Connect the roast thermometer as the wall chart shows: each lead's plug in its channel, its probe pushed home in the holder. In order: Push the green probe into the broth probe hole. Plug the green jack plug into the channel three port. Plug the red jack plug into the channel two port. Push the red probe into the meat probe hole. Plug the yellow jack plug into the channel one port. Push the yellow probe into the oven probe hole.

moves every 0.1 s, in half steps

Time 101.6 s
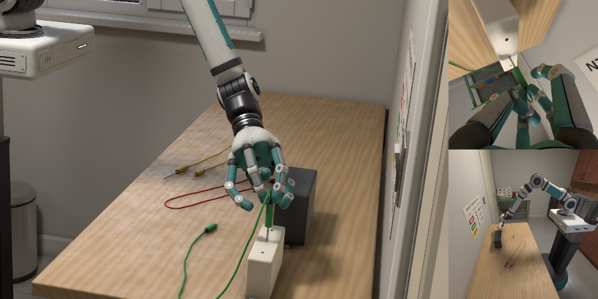C518 R528626566523559422516419444021t500529600i533489646m509511648r492510648l467489646e458508640

Rm493496499r506496499
Rm493497499r507496499
Rm492497499r508496498
Rm490496497r511494495
Rm489495496r513493492
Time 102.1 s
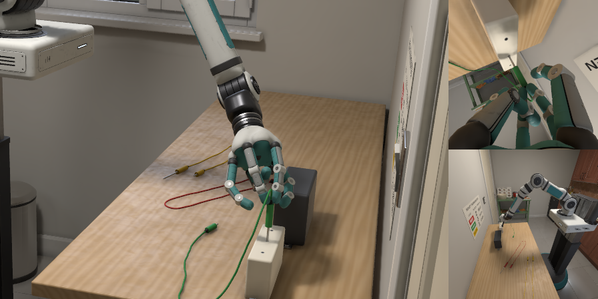C518 R528626566523558422516419444018t500529600i533489646m509510650r493508649l467489646e458507640

hold
hold
R496508498r502500498
R496512498r502502498
R496514498r503502498
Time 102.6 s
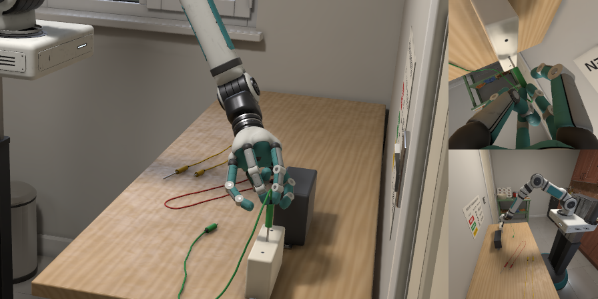C518 R528626566523558422516419444020t500528600i533489646m507511650r492509648l467489646e458508640

R495514497r507499496
R493514495r511496495
R493512495503500500500r512496496
hold
hold
